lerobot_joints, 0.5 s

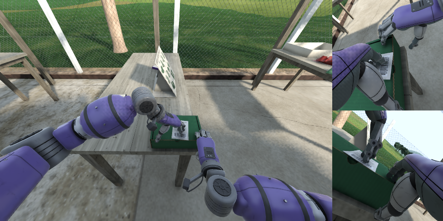R joints 57 51 -82 134 -38 -86 92, 437 -143 839, 58 -6 -81, 81 -8 58, 76, tips 15 2 124, 21 93 125, 4 93 125, -12 93 121. L joints 85 29 -65 106 67 -74 1, 454 -17 876, -10 9 -99, -37 92 12, 96, tips 15 12 123, 21 -105 125, 3 -112 124, -12 -106 122. Torso joints 405. Base. Head 0 43. Camera 177 0 1290, 73 0 -68, 0 -100 0
{"right_j1.pos": 56.8, "right_j2.pos": 51.2, "right_j3.pos": -81.7, "right_j4.pos": 133.6, "right_j5.pos": -38.1, "right_j6.pos": -86.2, "right_j7.pos": 92.4, "right_grip.pos": 79, "right_thumb_x.pos": 14.9, "right_thumb_y.pos": 2.0, "right_thumb_z.pos": 124.3, "right_index_x.pos": 20.9, "right_index_y.pos": 92.8, "right_index_z.pos": 124.8, "right_middle_x.pos": 3.6, "right_middle_y.pos": 93.3, "right_middle_z.pos": 124.9, "right_ring_x.pos": -12.4, "right_ring_y.pos": 92.9, "right_ring_z.pos": 121.3, "left_j1.pos": 85.5, "left_j2.pos": 28.7, "left_j3.pos": -65.1, "left_j4.pos": 106.1, "left_j5.pos": 67.0, "left_j6.pos": -73.9, "left_j7.pos": 0.8, "left_grip.pos": 100, "left_thumb_x.pos": 15.2, "left_thumb_y.pos": 12.0, "left_thumb_z.pos": 122.7, "left_index_x.pos": 20.6, "left_index_y.pos": -104.6, "left_index_z.pos": 124.6, "left_middle_x.pos": 3.1, "left_middle_y.pos": -112.1, "left_middle_z.pos": 123.7, "left_ring_x.pos": -12.1, "left_ring_y.pos": -106.2, "left_ring_z.pos": 121.9, "t1.pos": 404.9, "forward.pos": 0.0, "left.pos": 0.0, "turn_left.pos": 0.0, "pan.pos": -0.1, "tilt.pos": 42.9}

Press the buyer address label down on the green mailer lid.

{"right_j1.pos": 57.0, "right_j2.pos": 51.2, "right_j3.pos": -81.6, "right_j4.pos": 133.3, "right_j5.pos": -37.2, "right_j6.pos": -85.8, "right_j7.pos": 92.3, "right_grip.pos": 77, "right_thumb_x.pos": 15.1, "right_thumb_y.pos": 2.9, "right_thumb_z.pos": 124.3, "right_index_x.pos": 20.9, "right_index_y.pos": 90.9, "right_index_z.pos": 125.7, "right_middle_x.pos": 4.6, "right_middle_y.pos": 90.4, "right_middle_z.pos": 125.9, "right_ring_x.pos": -12.3, "right_ring_y.pos": 92.5, "right_ring_z.pos": 121.4, "left_j1.pos": 84.1, "left_j2.pos": 33.1, "left_j3.pos": -64.4, "left_j4.pos": 108.9, "left_j5.pos": 69.0, "left_j6.pos": -74.6, "left_j7.pos": -0.7, "left_grip.pos": 93, "left_thumb_x.pos": 15.2, "left_thumb_y.pos": 12.0, "left_thumb_z.pos": 122.8, "left_index_x.pos": 20.6, "left_index_y.pos": -106.0, "left_index_z.pos": 124.0, "left_middle_x.pos": 5.9, "left_middle_y.pos": -100.6, "left_middle_z.pos": 127.0, "left_ring_x.pos": -12.0, "left_ring_y.pos": -106.2, "left_ring_z.pos": 121.9, "t1.pos": 404.6, "forward.pos": -0.1, "left.pos": -0.1, "turn_left.pos": 0.0, "pan.pos": -0.2, "tilt.pos": 42.9}
